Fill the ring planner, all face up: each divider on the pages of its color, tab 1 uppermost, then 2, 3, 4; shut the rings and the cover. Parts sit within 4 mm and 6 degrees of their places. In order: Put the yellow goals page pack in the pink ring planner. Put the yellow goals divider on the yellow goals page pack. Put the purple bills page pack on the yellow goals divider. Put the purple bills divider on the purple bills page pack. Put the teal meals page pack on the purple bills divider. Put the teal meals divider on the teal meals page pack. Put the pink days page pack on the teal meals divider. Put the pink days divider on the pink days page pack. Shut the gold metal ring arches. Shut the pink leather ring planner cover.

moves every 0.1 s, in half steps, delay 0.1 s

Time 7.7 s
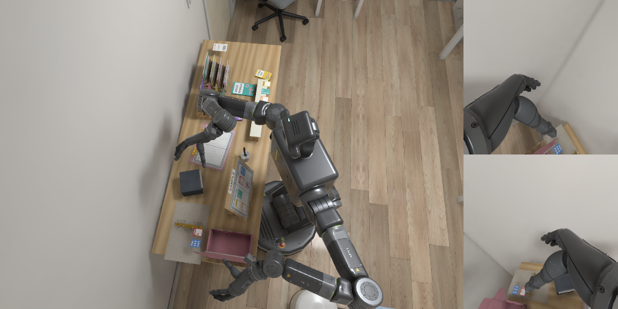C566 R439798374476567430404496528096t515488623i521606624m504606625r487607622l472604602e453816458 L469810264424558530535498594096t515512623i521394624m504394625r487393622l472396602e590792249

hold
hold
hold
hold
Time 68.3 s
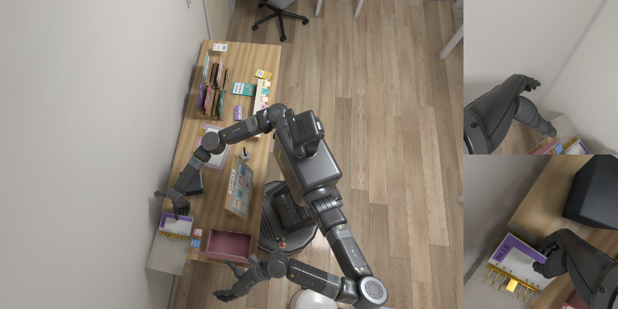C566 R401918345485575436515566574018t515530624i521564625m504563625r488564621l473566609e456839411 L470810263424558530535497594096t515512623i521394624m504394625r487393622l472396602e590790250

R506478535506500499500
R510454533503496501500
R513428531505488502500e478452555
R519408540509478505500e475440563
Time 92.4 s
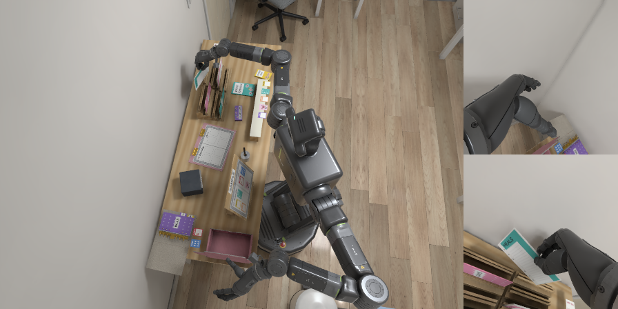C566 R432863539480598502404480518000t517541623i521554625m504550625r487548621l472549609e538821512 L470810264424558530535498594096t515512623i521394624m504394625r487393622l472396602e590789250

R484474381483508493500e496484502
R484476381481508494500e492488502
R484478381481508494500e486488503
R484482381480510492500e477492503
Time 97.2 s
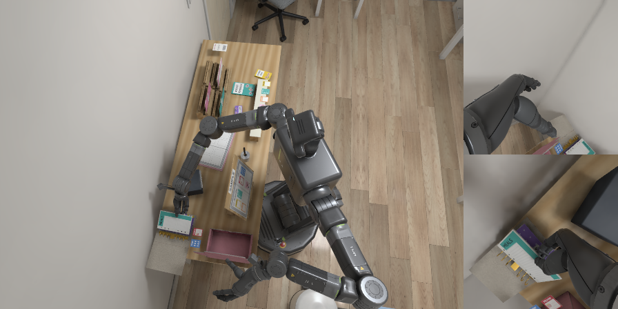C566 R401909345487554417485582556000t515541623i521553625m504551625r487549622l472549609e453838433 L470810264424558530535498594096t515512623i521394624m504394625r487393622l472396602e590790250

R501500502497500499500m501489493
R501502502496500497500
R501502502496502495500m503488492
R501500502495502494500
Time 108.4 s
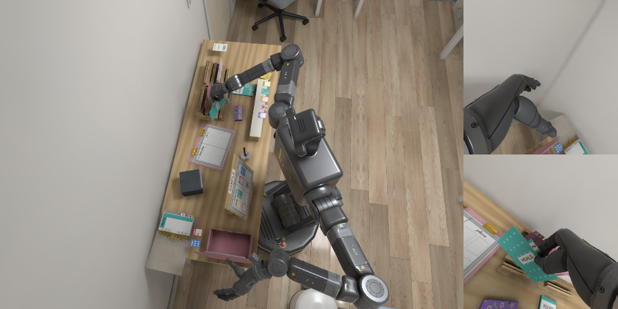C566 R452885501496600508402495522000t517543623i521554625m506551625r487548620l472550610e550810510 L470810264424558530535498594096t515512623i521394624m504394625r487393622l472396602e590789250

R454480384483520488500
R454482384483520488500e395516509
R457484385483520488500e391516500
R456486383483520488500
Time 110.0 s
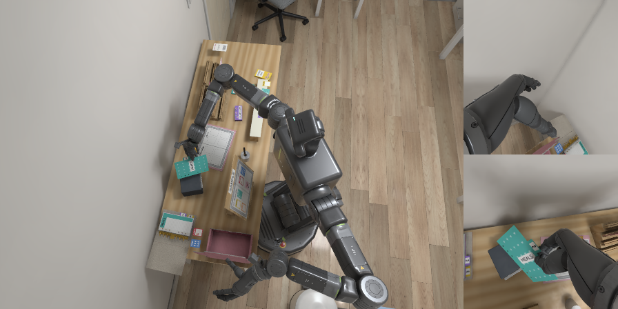C566 R422880409512585448440548565000t517543623i521554625m506551625r488548621l472550610e471812487 L470810264424558530535498594096t515512623i521394624m504394625r487393622l472396602e590790250

R458512387477526489500t500531482i498477488r500497499
R459518389476526487500
R461526390474526488500e454524416
R464532391475526490500
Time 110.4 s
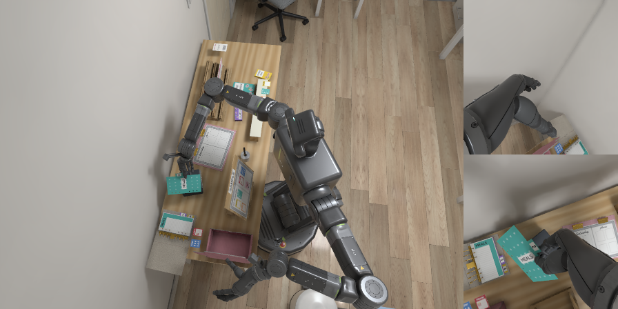C566 R413883385508574434457563565000t517543623i521554625m506551625r487548622l472550610e459816471 L470810264424558530535498594096t515512623i521394624m504394625r487393622l472396602e590790250

R468540393476524492500
R470550394478524491500
R473558400478522491500
R475564403479522493500
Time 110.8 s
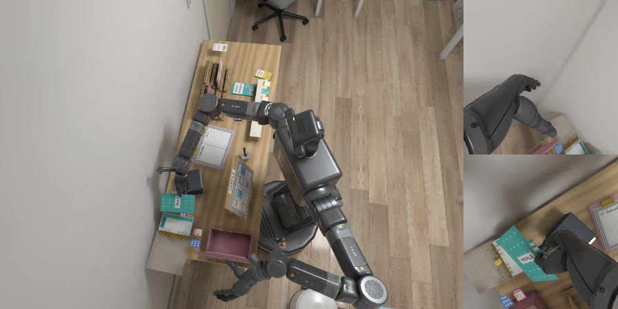C566 R407891364501563422472575560000t517543623i521554625m506551625r487547622l472550610e453823454 L470810264424558530535498594096t515512623i521394624m504394625r487393622l472396602e590790250

R477566418481520494500e497552421
R483566433484516495500e501546428
R488558457487512497500
R495546476
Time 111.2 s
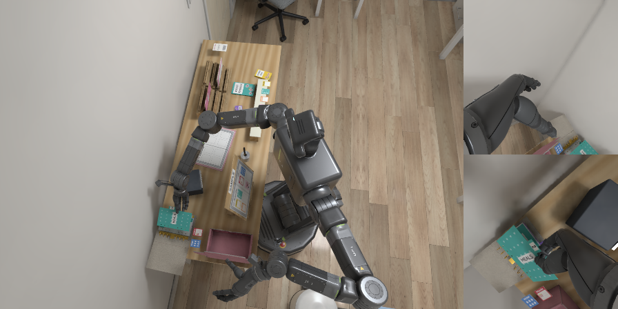C566 R403906346493552415484583553000t517543623i521554625m506551625r487547622l472550610e452835435 L470810263424558530535497594096t515512623i521394624m504394625r487393622l472396602e590790250

R497526495
R500508500t499531483
R500500504
hold
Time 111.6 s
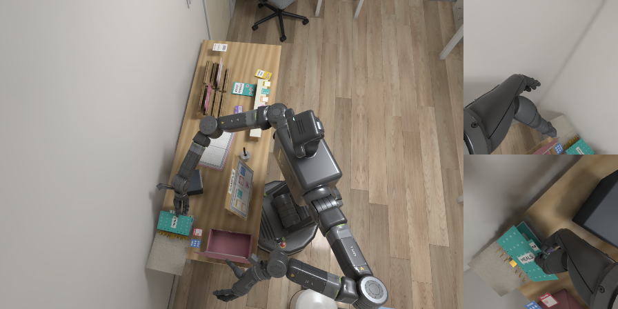C566 R402909345492552415484584552000t517543623i521554625m506551625r487548622l472550610e452837433 L470810264424558530535498594096t515512623i521394624m504394625r487393622l472396602e590790250

hold
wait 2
R503496505
R504496507
hold
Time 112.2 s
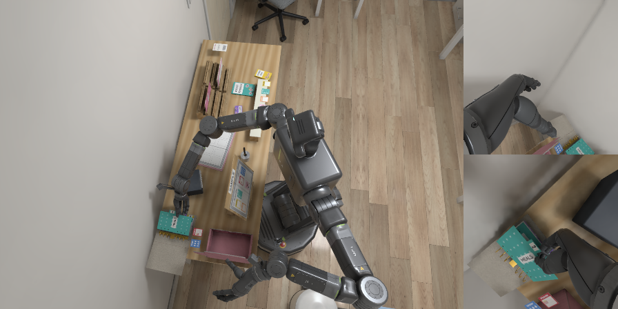C566 R402909345492552415484584552000t516542623i521553625m506551625r487548622l472550610e452837433 L470810264424558530535497594096t515512623i521394624m504394625r487393622l472396602e590790250

hold
hold
R501502502499500498500
R501506502498500496500
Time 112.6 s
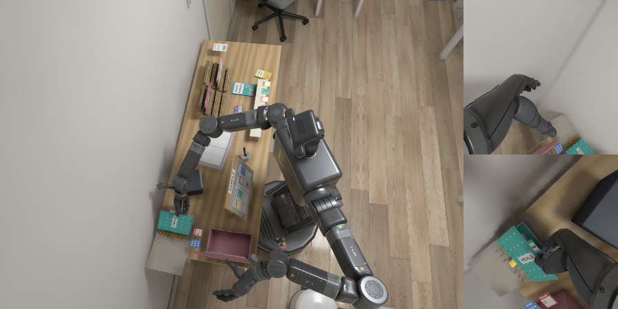C566 R402909345492552415484584552000t516542623i521553625m506551625r487548622l472550610e452837434 L470810264424558530535498594096t515512623i521394624m504394625r487393622l472396602e590790250

R501512502498498496500
R499512503
R502516504
R502516504
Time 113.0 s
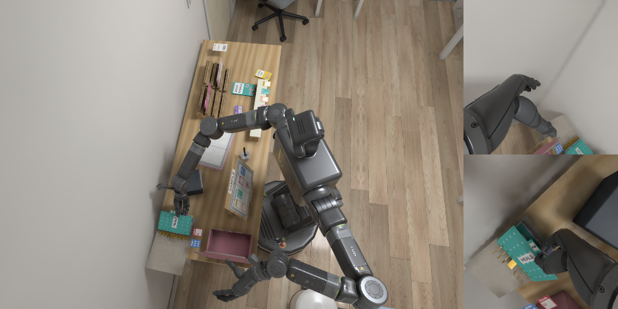C566 R402912345494551414485584552000t516542623i521553625m506551625r487548622l472550610e453839433 L470810264424558530535498594096t515512623i521394624m504394625r487393622l472396602e590790250

R501512502t498531483r501496498
hold
hold
hold
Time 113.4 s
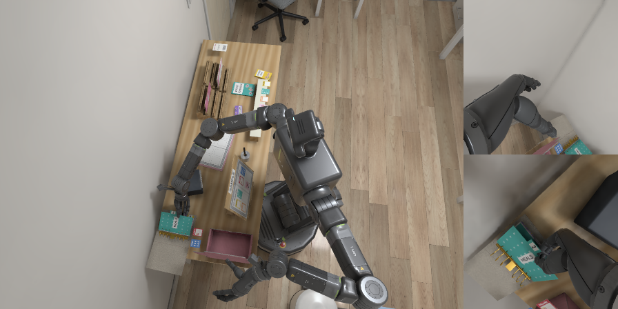C566 R402914345494551414485584552000t516542623i521553625m506551625r487547621l472550610e453840432 L470810264424558530535498594096t515512623i521394624m504394625r487393622l472396602e590790250

Rt498524488i498483491m499492495r501497499
Rt499509497i499494498m499497499r500499500
Rt500499500i499501500m500501500r500501500l500501500
Ri498502500m501502500l500502500
Rt499499500i499502500m501502500r500502500l500503500
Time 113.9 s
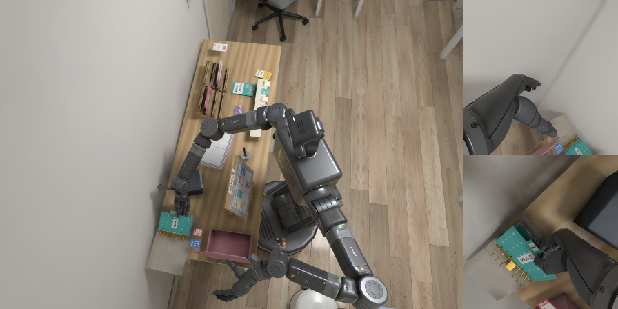C566 R402914345494551414485584552000t517541624i522554625m506551625r487548622l472551610e453840432 L470810264424558530535498594096t515512623i521394624m504394625r487393622l472396602e590790250

Rt499498500i500502500m501502500r500503500l500503500
Rt499494500i499505500m500507500r500508500l500505500
Rt499491500i500507500m499509500r500516501l500512500
Rr500512500l500510500
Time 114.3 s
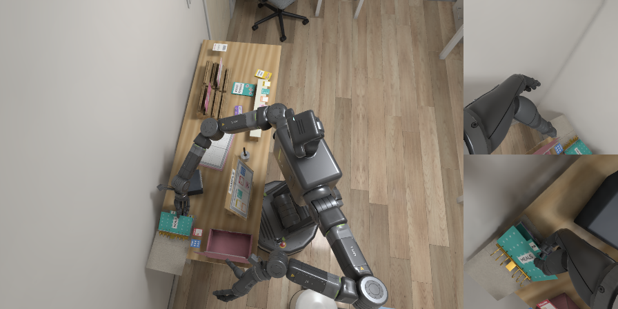C566 R402914345494551414485584552004t516538624i522558625m507555625r487552622l472554609e453840432 L470810264424558530535498594096t515512623i521394624m504394625r487393622l472396602e590790250

R502498504t499496501m498504501l500508500
R502498504500502500500
R501498502507506496500m499501500
R502498499513510491500
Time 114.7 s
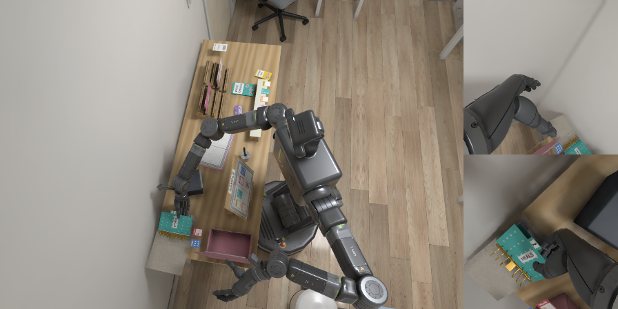C566 R402914345494551414485584552018t515530624i521564625m505563626r487564622l472565610e453840432 L470810264424558530535498594096t515512623i521394624m504394625r487393622l472396602e590790250

R502498495522516487500
R502502495528520484500
R499502494532520484500
R500502496532520484500
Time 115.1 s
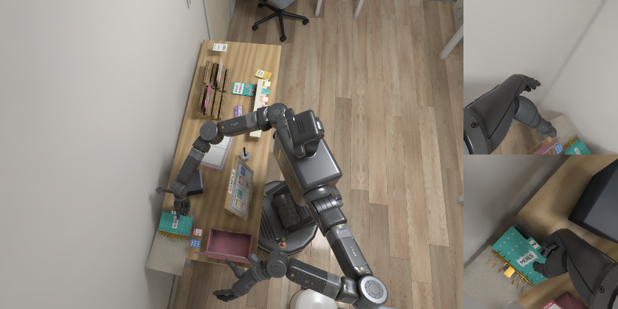C566 R402915345490563423497577563018t515531625i521564625m505563625r487564622l472566610e453838424 L470810264424558530535498594096t515512623i521394624m504394625r487393622l472396602e590790250

R500502496531520485500
R503502501527518487500
R505500515518512491500
R507498532509506496500
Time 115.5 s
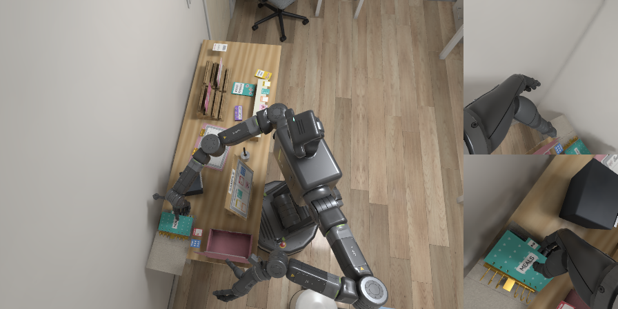C566 R402916344489578439513562577018t515531625i521564625m505563625r487564622l472566610e456837407 L470810264424558530535498594096t515512623i521394624m504394625r487393622l472396602e590790250

R508494543
R509488540e481484552
R509468531
R509444522500498500500
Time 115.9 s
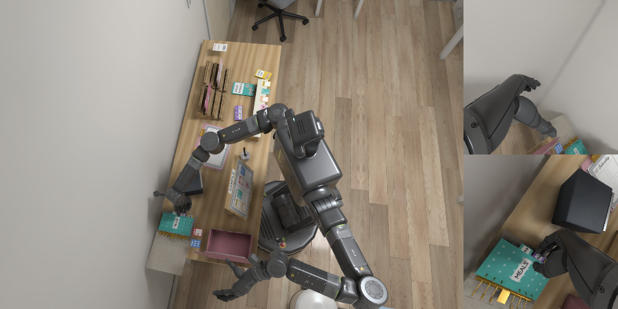C566 R403915351488581442517559579018t515531625i521564625m505563625r487564622l472566610e454836413 L470810264424558530535498594096t515512623i521394624m504394625r487393622l472396602e590789250

R514418524501490502500
R525402537502478504500
R534402557505470506500e487434596
R540414576506464508500e494436601
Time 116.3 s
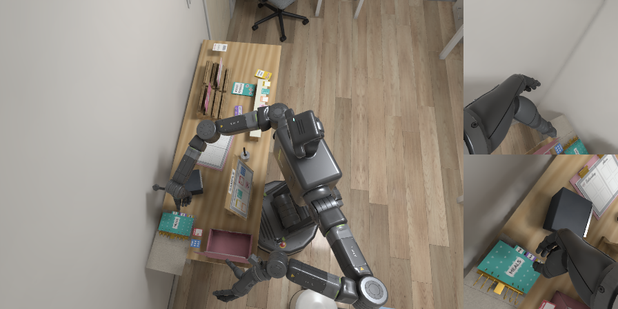C566 R406902356491581442511558580018t515531625i521564625m505563625r487564622l472566610e450827425 L470810263424558530535497594096t515512623i521394624m504394625r487393622l472396602e590790250

R540432592509460509500
R539444601509460509500
R538458609511462508500
R533468613513466509500
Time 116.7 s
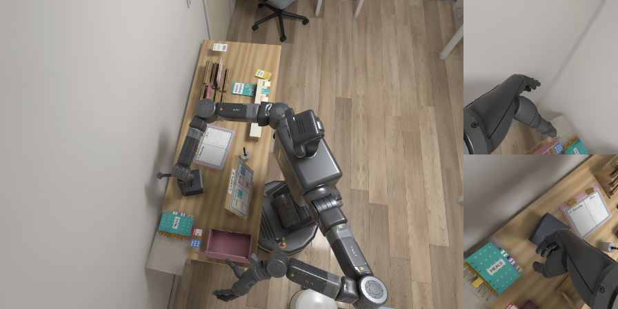C566 R414888372500584445486554583018t515531625i521564625m505563625r487564622l472566610e450816446 L470810264424558530535498594096t515512623i521394624m504394625r487393622l472396602e590789250

R529478617513468509500e537474602
R526484621513470509500e544480599
R524490622513470509500e551484600
R522492623513472509500e558490596
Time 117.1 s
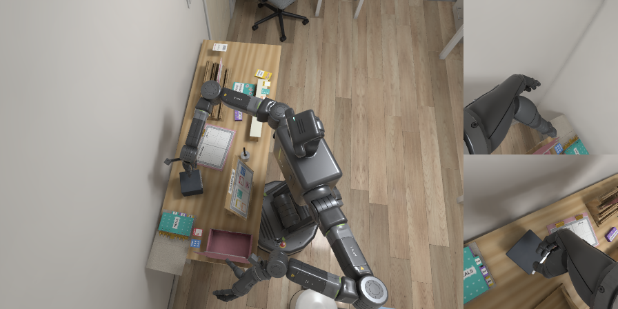C566 R419883395505588453465545582018t515531625i521564625m505563625r487564622l472566610e457811467 L470810264424558530535498594096t515512623i521394624m504394625r487393622l472396602e590790250

R521494621513472509500
R521490621513474509500
R522490618512472510500
R523488620512472512500
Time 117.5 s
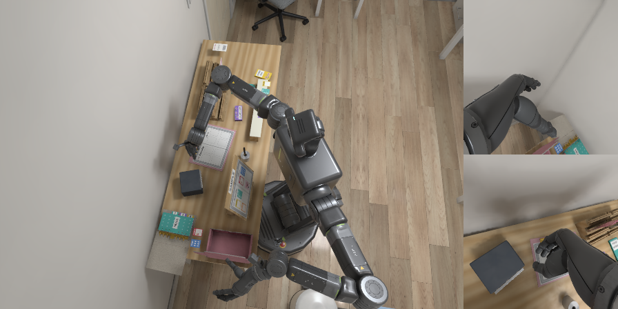C566 R423882419507592462447536577018t515531625i521564625m505563625r487564622l472566610e469810485 L470810264424558530535498594096t515512623i521394624m504394625r487393622l472396602e590790250

R527484618512470512500
R529478617511468513500
R531472614511466513500
R533470613509466513500
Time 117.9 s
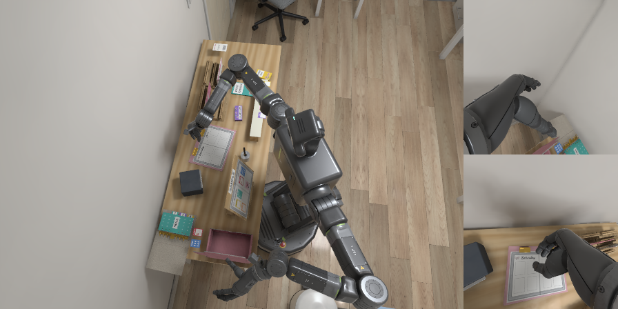C566 R428879443507595471430525567018t515531625i521564625m505563625r487564622l472566610e490812502 L470810264424558530535498594096t515512623i521394624m504394625r487393622l472396602e590790250

R533470613511466513500e642526544
R533472613511466513500e640528531
R534476615511468513500e633528517
R534480615511472513500e623520506
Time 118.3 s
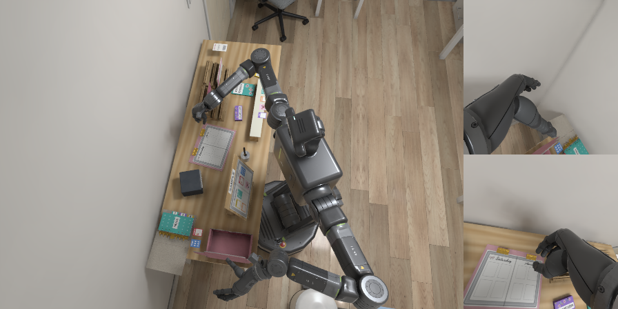C566 R434873465504598478415514550018t515531625i521564625m505563625r487564622l472566610e517817511 L470810264424558530535498594096t515512623i521394624m504394625r487393622l472396602e590790250

R530488617512476510500e608518498
R529494617512478510500e590512492
R526500616513482509500e575506490
R526506616513484509500e568508489
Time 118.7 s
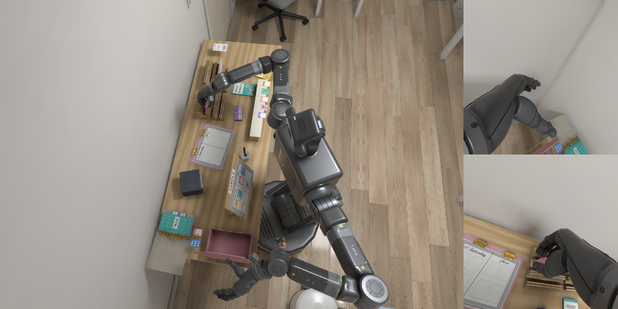C566 R440870489499599485406504535018t515531625i521564625m505563625r487564622l472566610e539820512 L470809264424558530535498594096t515512623i521394624m504394625r487393622l472396602e590789250

R526508616513486509500
R524512617513488509500
R522516618515490508500e531508491
R521516610512490507500e519516493
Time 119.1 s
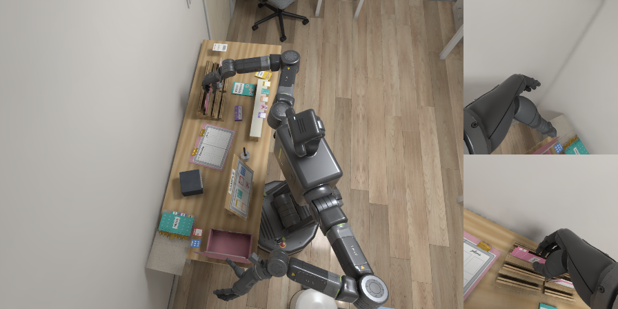C566 R445872512494600493403496526018t515531625i521564625m505563625r487564622l472566610e550821510 L470810264424558530535498594096t515512623i521394624m504394625r487393622l472396602e590790250

R513512572509494505500e509514496
R505502529e504504498
R498498501e500500500
Re500500500
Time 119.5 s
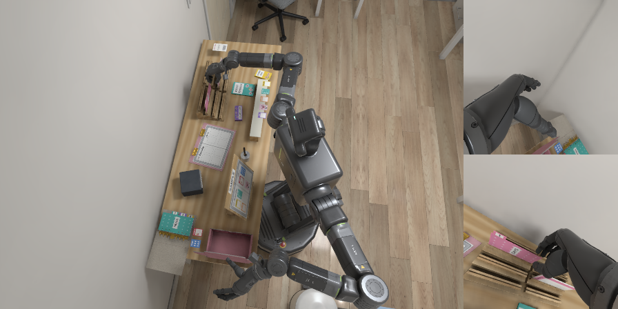C566 R448875528490600499403491521018t515531625i521564625m505563625r487564622l472566610e552823509 L470810265424558530535498594096t515512623i521394624m504394625r487393622l472396602e590789250

hold
R503502521503498501500
R512512565507494505500
R519520602512492507500
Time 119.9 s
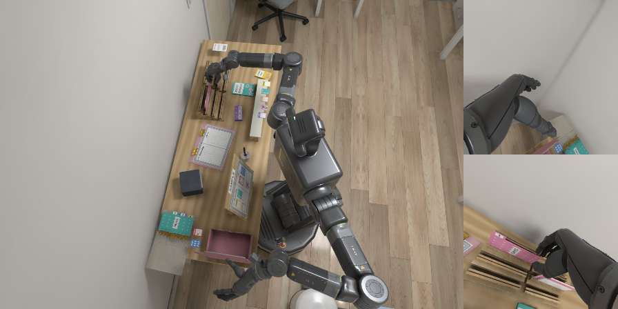C566 R448875529490600499403491521018t515531625i521564625m505563625r487564622l472566610e552823509 L470810264424558530535498594096t515512623i521394624m504394625r487393622l472396602e590789250

R521526616513492509500
R519528616512494507500
R518530614512494507500
R515528599514494506500
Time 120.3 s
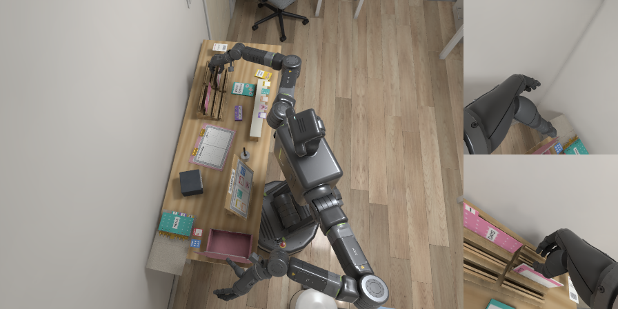C566 R452880550485599506402484515018t515531625i521564625m505563625r487564622l472566610e550828509 L470810264424558530535498594096t515512623i521394624m504394625r487393622l472396602e590789250

R514528578512496505500
R509522549508498503500
hold
hold
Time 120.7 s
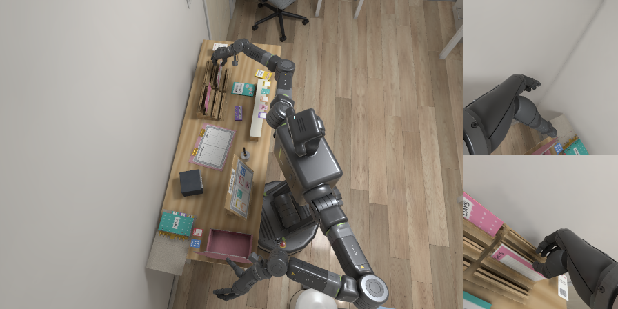C566 R454886567481597512403479511018t515531625i521564625m505563625r487564622l472566610e543835509 L470810265424558530535498594096t515512623i521394624m504394625r487393622l472396602e590789250

hold
hold
hold
R499498498
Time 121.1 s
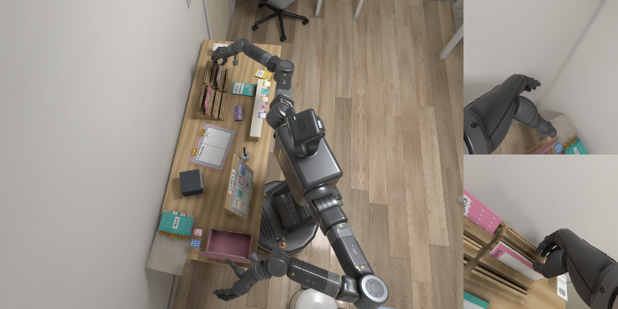C566 R454886568481597512403479511018t515531625i521564625m505563625r487564622l472566610e542835509 L470810264424558530535498594096t515512623i521394624m504394625r487393622l472396602e590789250

hold
R498498496
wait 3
R498512496501500502500
R498526496
